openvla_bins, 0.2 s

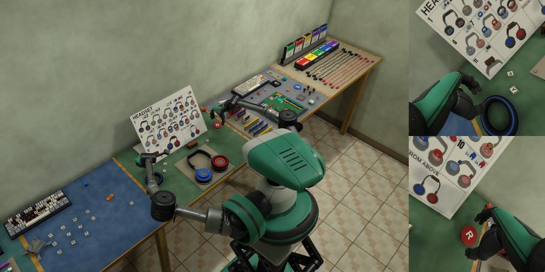R 83 -97 2075, 0 72 69, -68 -51 53, 69, tips 15 5 124, 24 88 125, 6 89 125, -10 41 66, -21 39 59. L -297 172 1787, 0 71 70, 46 62 -63, 29, tips 15 -25 124, 24 -69 126, 7 -69 125, -10 -40 66, -22 -39 60. Base. Camera 1426, 0 -72 -70

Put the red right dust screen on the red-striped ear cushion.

128 127 133 128 128 128 183 128 128 128 128 128 128 128 128 128 128 128 128 128 128 128 128 128 128 128 128 128 77 128 128 128 128 128 128 128 128 128 128 128 128 128 128 128 128 128 128
